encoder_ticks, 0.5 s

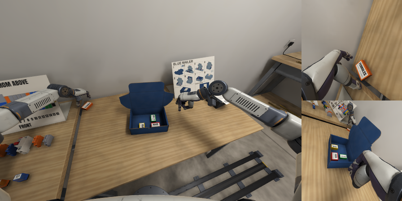R joints 60 58 -63 103 103 -57 -29, 517 -175 155, -6 19 -98, 42 89 14, 0, tips 21 44 80, 18 47 124, 6 43 74, -10 40 66, -22 39 60. L joints 73 59 -87 63 81 -36 -15, 673 511 71, 8 26 -96, -95 31 0, 90, tips 15 6 125, 24 -99 125, 7 -99 125, -10 -40 66, -21 -40 59. Torso joints 681. Base. Head 0 45. Camera 132 0 615, 71 0 -71, 0 -100 0
2726,2709,1335,3221,3215,1404,1714,0,21,44,80,18,47,124,6,43,74,-10,40,66,-22,39,60,2875,2724,1054,2768,2970,1642,1875,90,15,6,125,24,-99,125,7,-99,125,-10,-40,66,-21,-40,59,681,0,0,2048,2047,2560

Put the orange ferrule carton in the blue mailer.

2727,2708,1335,3220,3216,1403,1714,0,21,44,80,18,48,124,6,43,74,-10,40,66,-22,39,60,2856,2703,1026,2742,2979,1687,1876,81,15,2,125,24,-93,125,7,-94,125,-10,-40,66,-21,-39,59,681,0,0,2048,2047,2560
